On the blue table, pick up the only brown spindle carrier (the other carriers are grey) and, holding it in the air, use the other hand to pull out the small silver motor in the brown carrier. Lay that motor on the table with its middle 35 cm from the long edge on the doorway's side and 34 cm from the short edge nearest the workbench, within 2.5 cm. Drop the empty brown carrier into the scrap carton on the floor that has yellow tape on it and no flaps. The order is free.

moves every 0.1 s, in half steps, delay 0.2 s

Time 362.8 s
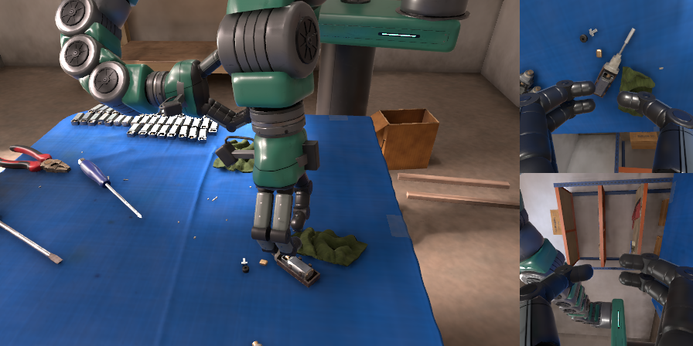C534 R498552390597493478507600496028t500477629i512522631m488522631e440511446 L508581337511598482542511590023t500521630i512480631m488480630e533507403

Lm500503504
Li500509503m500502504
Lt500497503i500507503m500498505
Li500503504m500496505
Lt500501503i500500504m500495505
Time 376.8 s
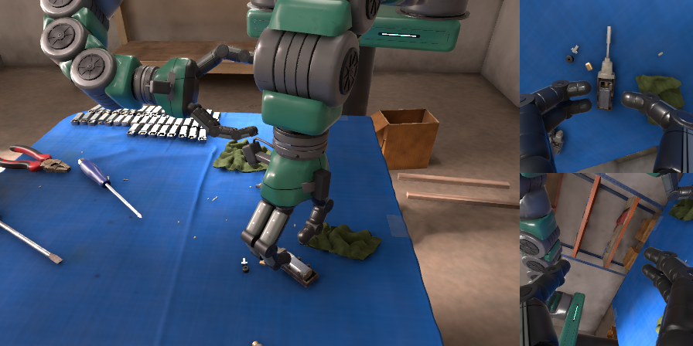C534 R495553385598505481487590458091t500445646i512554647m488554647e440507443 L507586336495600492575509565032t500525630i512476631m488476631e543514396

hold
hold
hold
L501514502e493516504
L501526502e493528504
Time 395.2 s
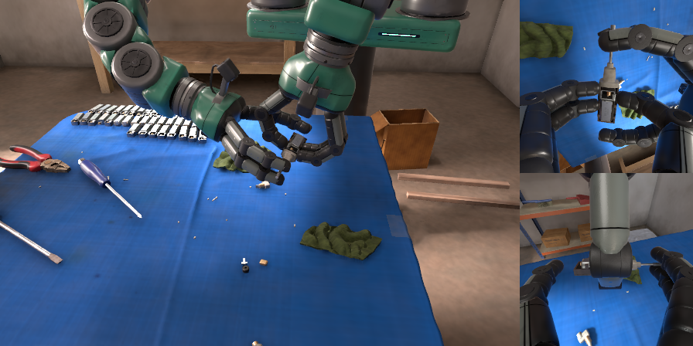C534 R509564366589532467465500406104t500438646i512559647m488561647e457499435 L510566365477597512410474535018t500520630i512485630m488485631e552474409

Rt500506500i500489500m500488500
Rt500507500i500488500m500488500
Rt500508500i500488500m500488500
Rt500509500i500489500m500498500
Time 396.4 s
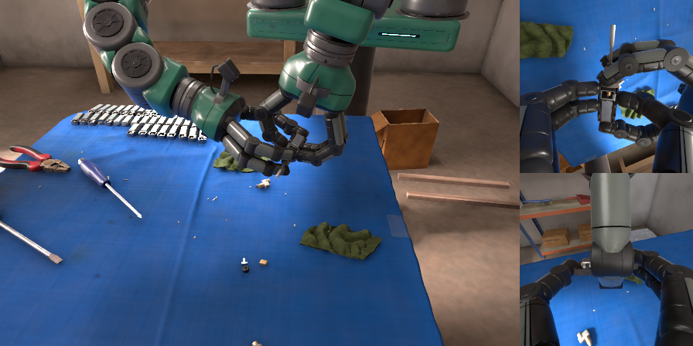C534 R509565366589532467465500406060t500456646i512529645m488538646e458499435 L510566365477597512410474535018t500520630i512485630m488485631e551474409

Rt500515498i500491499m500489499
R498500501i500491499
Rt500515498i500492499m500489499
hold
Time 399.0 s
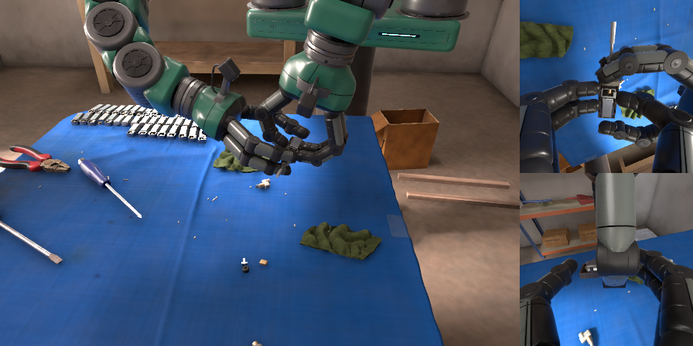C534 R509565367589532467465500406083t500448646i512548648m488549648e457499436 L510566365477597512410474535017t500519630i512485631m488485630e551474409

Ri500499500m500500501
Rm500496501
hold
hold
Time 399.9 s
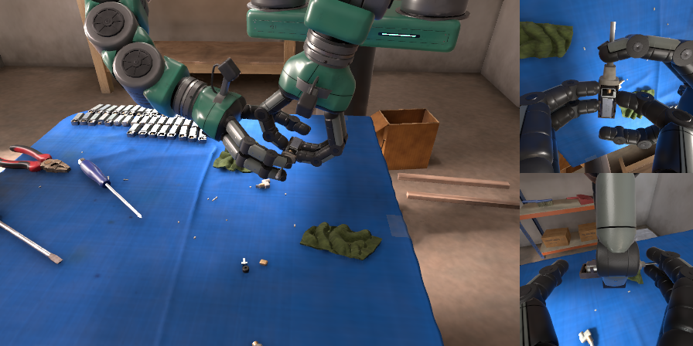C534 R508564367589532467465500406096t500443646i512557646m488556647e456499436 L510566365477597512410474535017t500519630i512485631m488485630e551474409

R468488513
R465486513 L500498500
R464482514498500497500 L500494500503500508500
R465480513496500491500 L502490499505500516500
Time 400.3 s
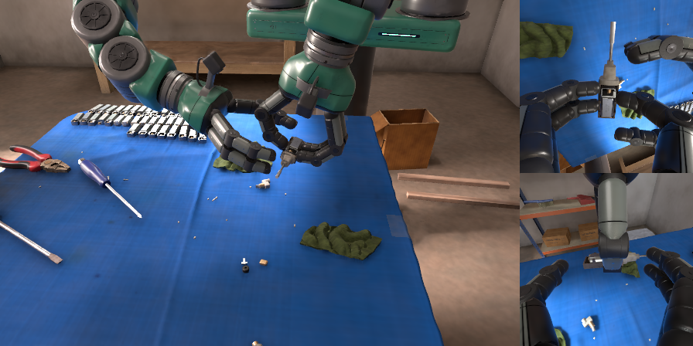C534 R502562370589532467465500406096t500443646i512557646m488556647e452497439 L510566365477597512410474535017t500519630i512485631m488485630e551474409

R474480512496500486500 L504486500508500523500
R487482509495500484500 L504484502511500528500
R494484506495498484500 L504482502515498533500i500505497m500505498
R495486503495498484500 L503480501514500536500
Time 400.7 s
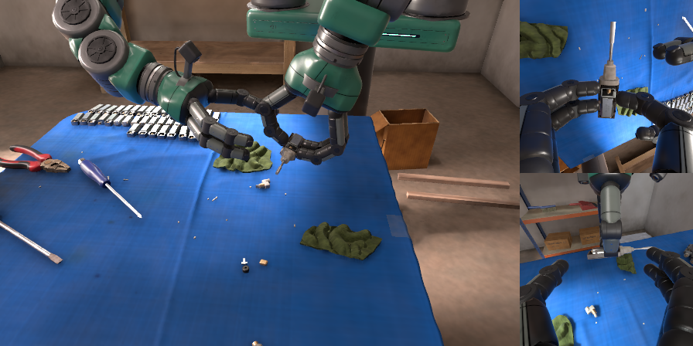C534 R496558372590526466465500407096t500443646i512556646m488556647e447499442 L510564365465593516414462533017t500519630i512485631m488485630e559475407

R495486503494500483500 L504480500513500535500
R494486506494500483500 L503480501513500535500
R494486506494500483500 L502482503514500536500
R493486504494500483500 L504484502514500536500
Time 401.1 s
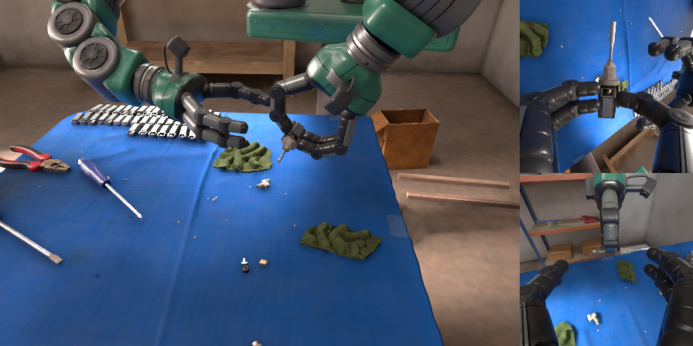C534 R496554373593514465465500406096t500443646i512556646m488556647e445504443 L510560366444580523426440529017t500519630i512485631m488485631e570479403

R496486505494498483500 L503484501513500535500
R496484505495498484500 L503482501515500533500
R499486503494500487500 L501480502516500535500
R503488501494500487500 L503480501514500536500
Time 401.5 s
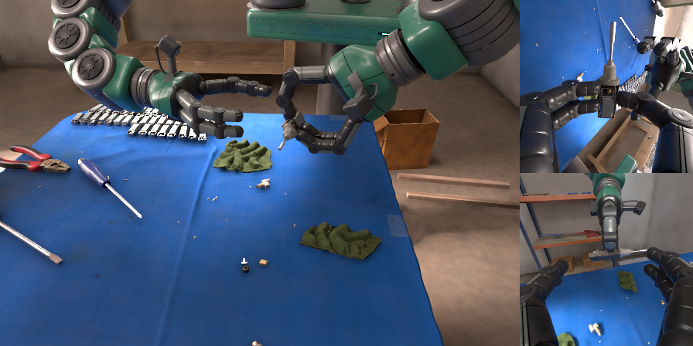C534 R494551374594502465465500406096t500443646i512556646m488556647e443509443 L510556366427561530443421522017t500519630i512485631m488485631e579487400

R512490497496500491500 L502482503513500535500
R518494495497500492500 L503484501513500535500e534540476
R522496493 L501484502512500533500e534534471
R519498493 L502486503512500530500e530532473
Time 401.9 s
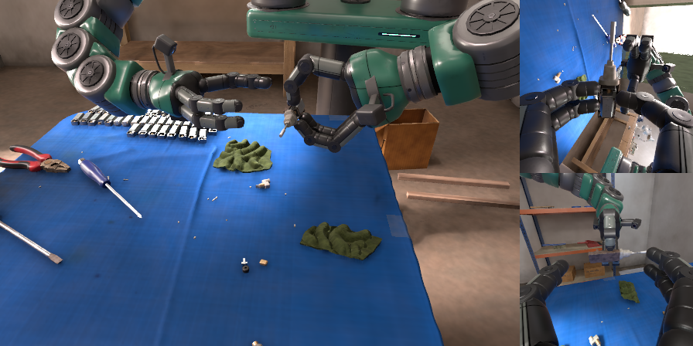C534 R496548374594494465465500406096t500443646i512556646m488556647e445511443 L510551367414539534464408514017t500519630i512485631m488485631e586496396

R516498495 L501488502511500524500e522528479
R512498497 L503490501507500519500e515524486
R509498496 Le506514491
R509500496
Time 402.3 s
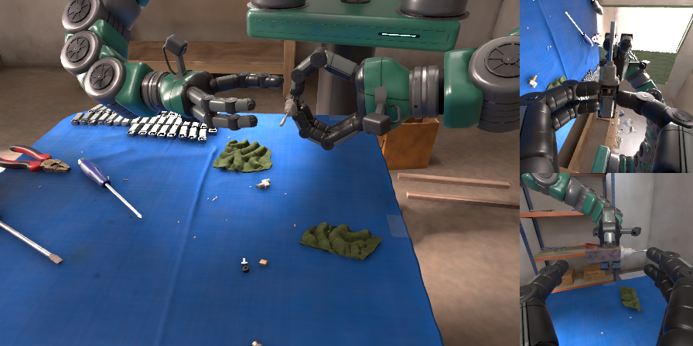C534 R500548373593492465465500406096t500443646i512556646m488556647e447511442 L510548367409518536483402507017t500519630i512485631m488485631e591501392

R509500496
R509498496
R509498496
R509498496
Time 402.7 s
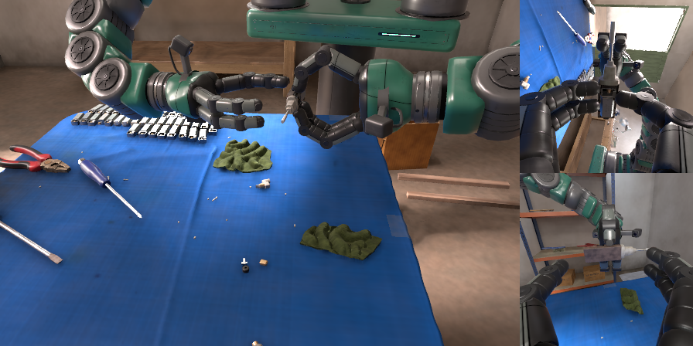C534 R501548372593492465465500406096t500443646i512556646m488556647e448511441 L510547367408516537486401506017t500519630i512485631m488485631e591501391

R506500498
hold
hold
hold
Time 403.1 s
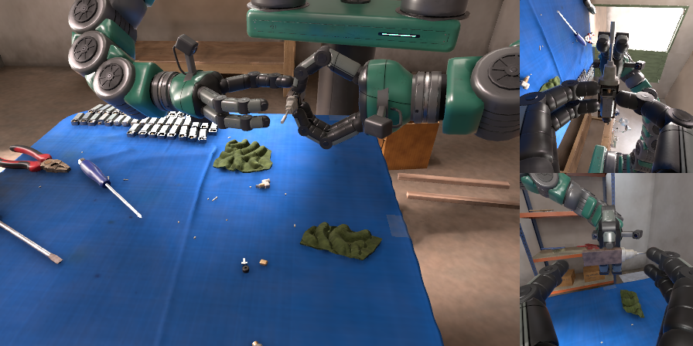C534 R503548372593492465465500406096t500443646i512556646m488556647e449511441 L510547367408516537486401506017t500519630i512485631m488485631e591501391

R507502493498496497500
R514502489495492492500
R518504491495492492500
R517504494497494495500
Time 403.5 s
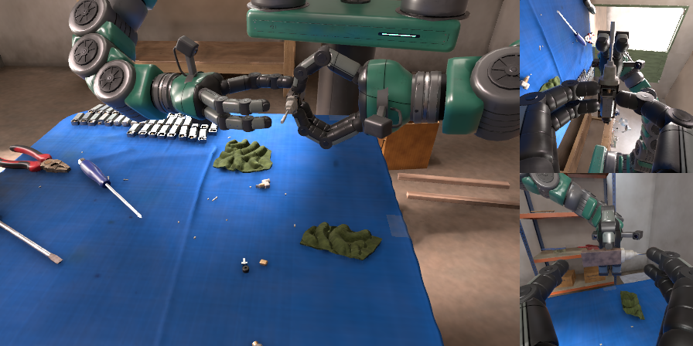C534 R504547370594489468468499405096t500443646i512556646m488556647e450514439 L510547367408516537486401506017t500519630i512485631m488485631e591501391

R516498492
R516498495499500498500
R514496496
R514498496
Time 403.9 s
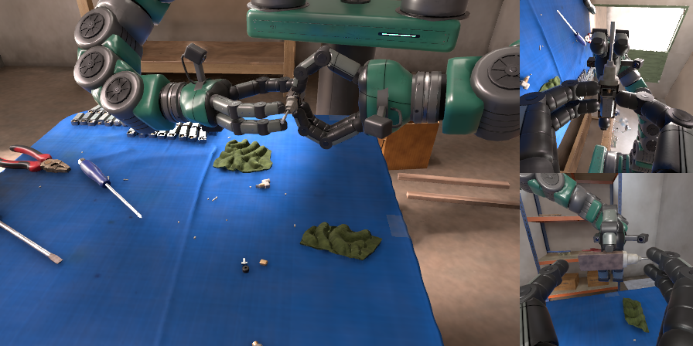C534 R508548369595486471471498404096t500443646i512556646m488556647e453517436 L510547367408516537486401506017t500519630i512485631m488485631e591501391

hold
R503500498
hold
Lt500492495i500506497m500504499
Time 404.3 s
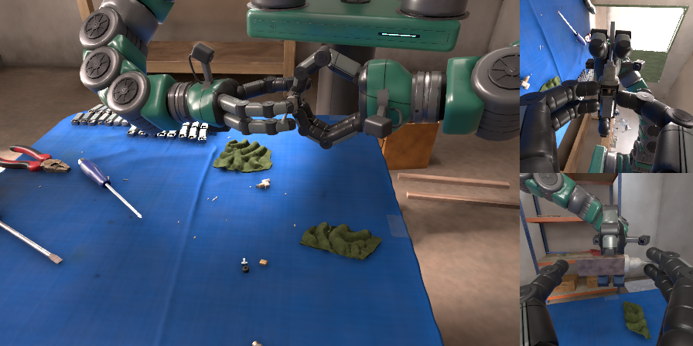C534 R510547369595486471470498405096t500443646i512556646m488556647e454517436 L510547367408516537486401506017t500519630i512485631m488485631e591501391

Rt500501500i500497500m500497500
Rt500507500i500491500m500491500
Rt500510500i500487500m500488500
Rt500510500i500487500m500488500
Rt500507500i500487500m500488500
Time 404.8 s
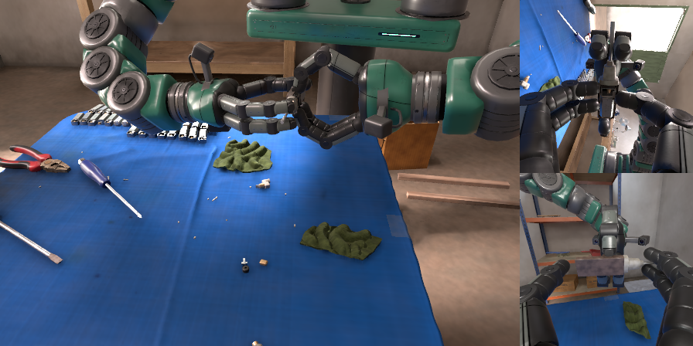C534 R510547369595486471470498405083t500449646i512549646m488549647e454517436 L510547367408516537486401506017t500519630i512485631m488485631e591501391

Rt500505500i500488500m500488500
Rt500505500i500489500m500489500
Rt500507500i500495500m500495500
Rt500495500i500495500m500495500
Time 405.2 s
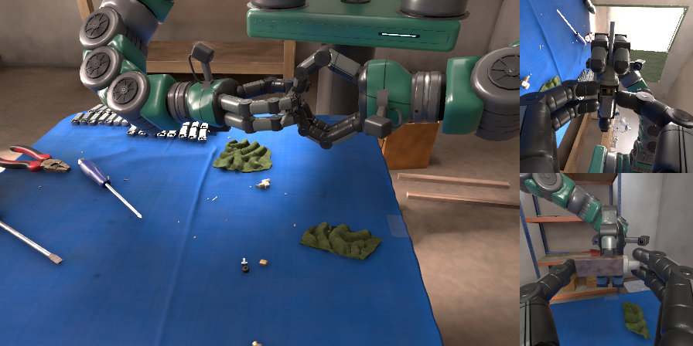C534 R510547368595486471470498405065t500456646i512538647m488537647e454517436 L510547368408516537486401506017t500519630i512485631m488485631e591501391

Ri500495500m500495500
hold
Rm500495500
Ri500495500
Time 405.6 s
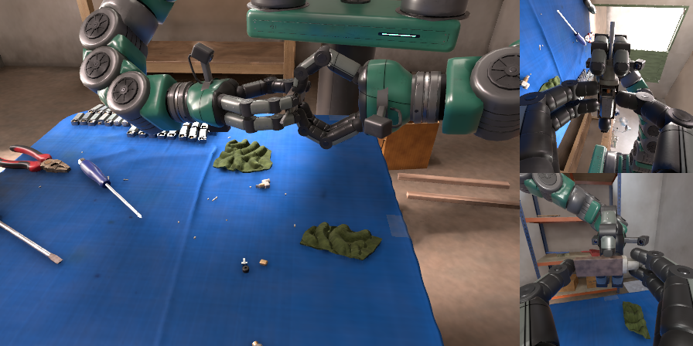C534 R510547368595486471470498405068t500451646i512537647m488536647e454517436 L510547368408516537486401506017t500519629i512485631m488485631e591501391

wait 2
Ri500495500
hold
Rt500504500i500497499m500497499
Rt500511499i500493498m500492498
Rt500517499i500488498m500488498
Rt500516498i500486497m500486497
Rt500516498i500485497m500485497
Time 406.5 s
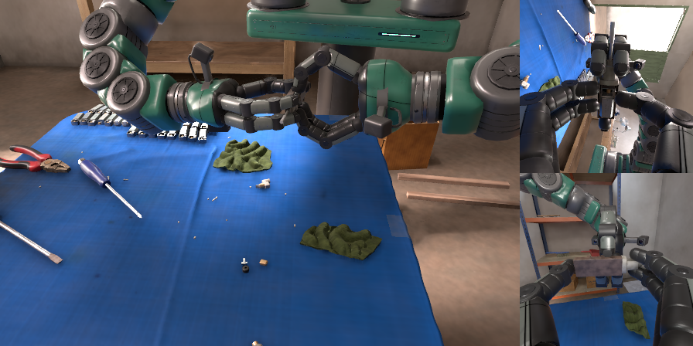C534 R510547368595486471470498405063t500456645i512536647m488535647e454517436 L510547368408516537486401506017t500519629i512485631m488485631e591501391

Ri500485497
hold
hold
Rt500524496i500479496m500480496
Rt500532492i500473493m500474493
Rm500474493 Lt500493496m500505497
Rt500533492i500473493m500474493
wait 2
Lt500497498i500503498m500503499
Lt500501500i500501500m500501500
Li500499500m500499500
Lt500502500i500498500m500498500
Lt500503500i500497500m500497500
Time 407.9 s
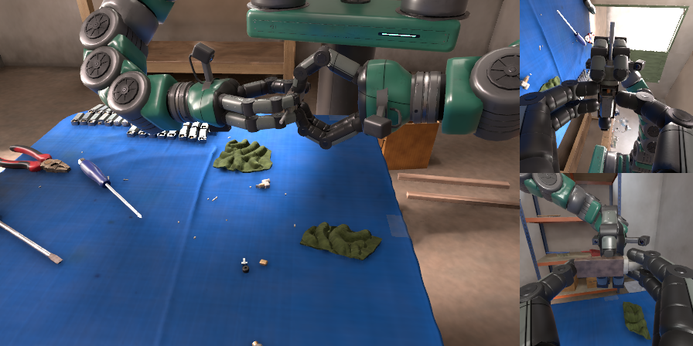C534 R510547369595486471470498405056t500459645i512533646m488531646e454517436 L510547367408516537486401506017t500519629i512485631m488484631e591501391

Lt500504500i500496500m500497500
Lt500506500i500493500m500493499
Lt500504500
Lt500502500
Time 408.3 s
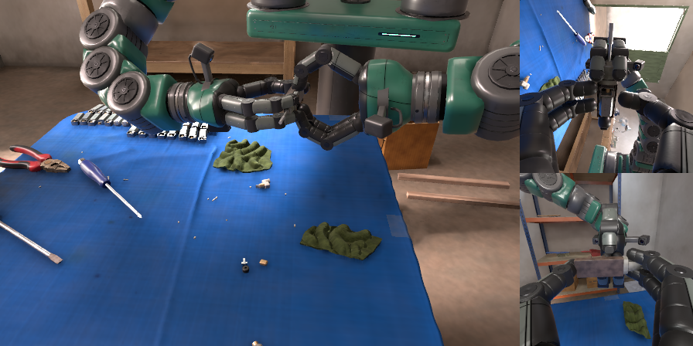C534 R510547369595486471470498405056t500459645i512533646m488531646e454517436 L510547367408516537486401506026t500523629i512481631m488480631e591501391

Lm500498500
hold
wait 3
L515498497e516494492
L531496497e532486487
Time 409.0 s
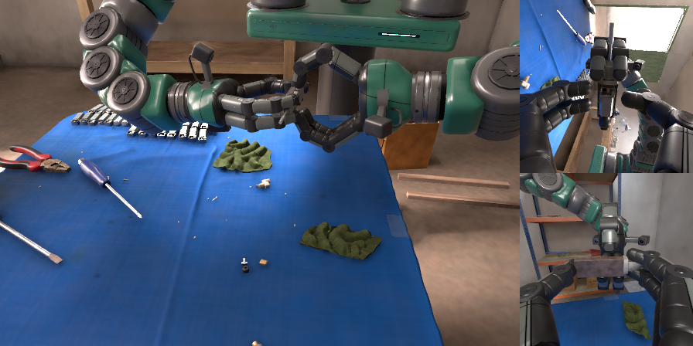C534 R510547369595486471470498405056t500459645i512533646m488531646e454517436 L510547367408516537486401506032t500525629i512476631m488476631e591501391

L538496497e536486489
L534494497
L521496499
R500500500
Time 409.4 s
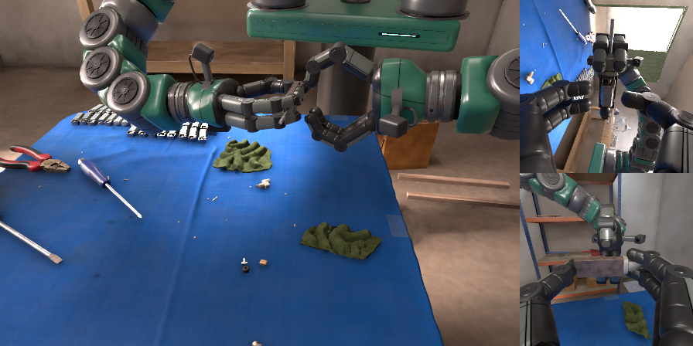C534 R510547369595486471470498405056t500459645i512533646m488531646e454517436 L516547367408515536486401505032t500525629i512476631m488476631e597499390

hold
L500498500
hold
hold
L496500498504498500500t500494500i500505500m500505500
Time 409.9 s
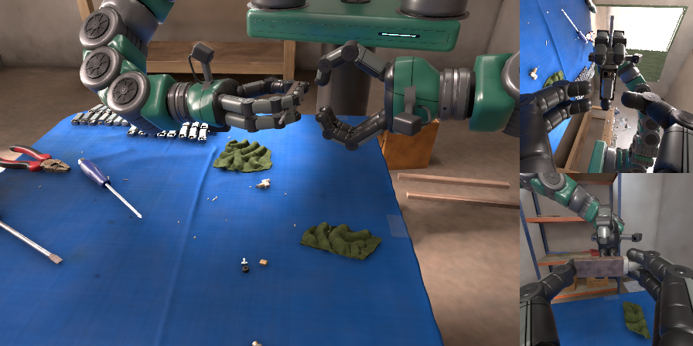C534 R510547369595486471470498405056t500459645i512533646m488531646e454517436 L518546367408516537486401506032t500525629i512476631m488476631e598498390

L492500498509496496500
L487500499515492493500i500505500m500505500
L486500500518490491500t500500499i500501499m500501499
L487500501518492491500t500495497i500505497m500505497
